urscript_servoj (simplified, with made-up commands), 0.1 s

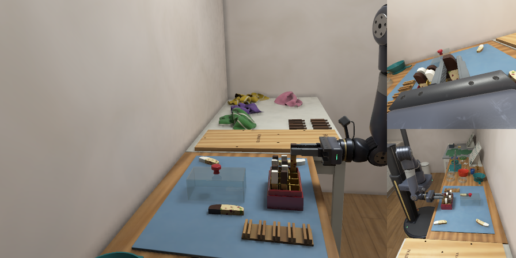R joints 69 60 108 106 87 11, 406 -295 131, 100 10 0, 10 -100 1, 26. Torso joints 505. Base. Camera 360 604 463, 37 -89 -27, -93 -36 -8
servoj([1.1968, 1.0515, 1.8854, 1.8414, 1.5152, 0.1914])
rq_move(195)
set_torso([0.505])
set_base([0.000, 0.000, 0.0000])

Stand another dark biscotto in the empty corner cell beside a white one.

servoj([1.1966, 1.1252, 1.8547, 1.8435, 1.5249, 0.1499])
rq_move(199)
